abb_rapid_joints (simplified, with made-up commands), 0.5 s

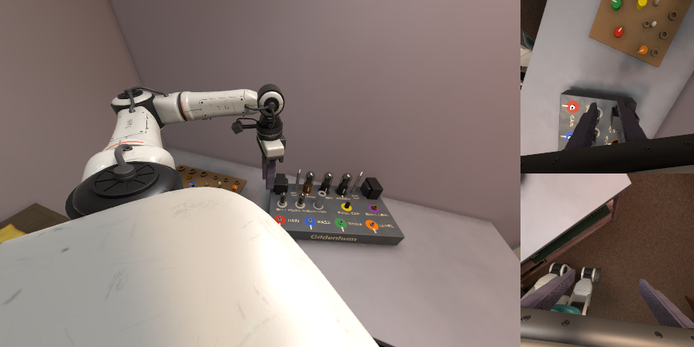R joints 110 63 -77 123 -64 110 -114, 330 -260 1092, 0 0 -100, 0 -100 0, 128. L joints 81 93 -77 119 -88 93 10, 334 441 947, 1 0 -100, 27 96 0, 39. Torso joints 358. Base. Head 62 40. Camera 110 75 1337, 36 68 -64, 88 -47 0
T_ROB_R: MoveAbsJ [109.8,62.7,-77.0,122.7,-64.5,109.9,-114.3], v10, fine, tool0;
T_ROB_R: g_MoveTo 128.0;
T_ROB_L: MoveAbsJ [81.3,93.2,-77.1,118.6,-87.8,93.1,9.6], v10, fine, tool0;
T_ROB_L: g_MoveTo 39.4;
Set_torso [358.1];
Set_base [0.0,0.0,0.0];
Set_head [62.0,39.9];

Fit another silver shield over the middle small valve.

T_ROB_R: MoveAbsJ [109.9,62.6,-77.0,122.7,-64.5,109.9,-114.2], v10, fine, tool0;
T_ROB_L: MoveAbsJ [82.4,115.1,-82.2,121.0,-86.7,88.9,-8.5], v300, fine, tool0;
